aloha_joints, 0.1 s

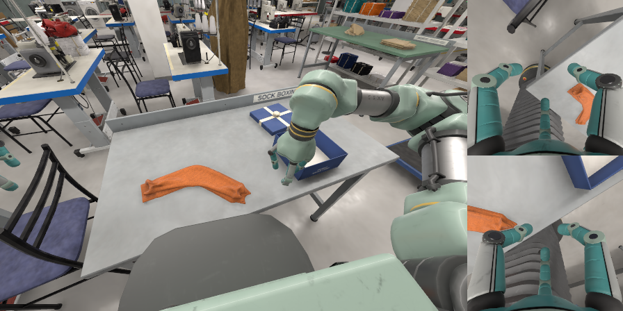R joints 95 53 -81 135 -120 120 8, 348 -222 124, 0 0 -100, -83 -56 0, 48, tips 0 -32 147, 27 16 146, -28 16 146. L joints 120 75 -99 100 -132 139 -28, 402 478 208, 0 0 -100, 100 -1 0, 82, tips 0 49 146, 42 -25 146, -43 -25 146. Torso joints 272. Base. Head -11 48. Camera 103 -13 506, 66 -13 -74, -19 -98 0
[2.095, 1.311, -1.729, 1.738, -2.307, 2.423, -0.495, 0.58, 0.000, 0.049, 0.146, 0.042, -0.025, 0.146, -0.043, -0.025, 0.146, 1.651, 0.934, -1.405, 2.361, -2.091, 2.097, 0.133, 0.34, 0.000, -0.032, 0.147, 0.027, 0.016, 0.146, -0.028, 0.016, 0.146, 0.272, 0.000, 0.000, 0.000, -0.196, 0.830]

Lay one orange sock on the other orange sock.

[2.094, 1.309, -1.728, 1.737, -2.306, 2.422, -0.493, 0.58, 0.000, 0.050, 0.146, 0.042, -0.025, 0.146, -0.043, -0.025, 0.146, 1.651, 0.935, -1.406, 2.359, -2.091, 2.097, 0.131, 0.34, 0.000, -0.032, 0.147, 0.028, 0.016, 0.147, -0.028, 0.016, 0.147, 0.272, -0.014, 0.015, 0.108, -0.196, 0.830]
